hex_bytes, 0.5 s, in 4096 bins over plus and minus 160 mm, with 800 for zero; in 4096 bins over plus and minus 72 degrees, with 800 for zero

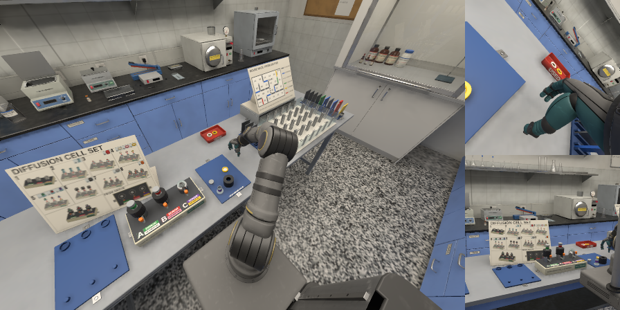R 12 652 637, 0 100 0, -62 0 78, 59, tips 13 4 105, 18 75 105, 3 75 105. Base. Camera 697, 0 73 68, 100 0 0

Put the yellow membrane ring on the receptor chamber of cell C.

8127F37F37FE7FD80045480080080080080080080080080058ACFD800
